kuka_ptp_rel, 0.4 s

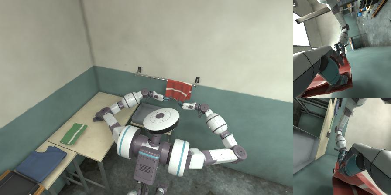R joints 97 57 -51 111 139 -39 -126, 744 -78 1069, 70 67 -23, -64 74 21, 0, tips 19 50 154, 29 65 155, 3 62 155. L joints 103 54 -57 106 140 -38 -128, 780 58 1076, 71 -66 -23, 63 75 -20, 40, tips 22 -28 153, 30 -88 155, 6 -88 155. Torso joints 291. Base. Camera -597 -202 2093, 76 28 -59, 35 -94 1

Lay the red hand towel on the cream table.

L: PTP_REL {A1 0.00, A2 -0.39, A3 0.07, A4 -0.04, A5 -0.12, A6 -0.25, A7 0.08}
L: GRIP(40.4)
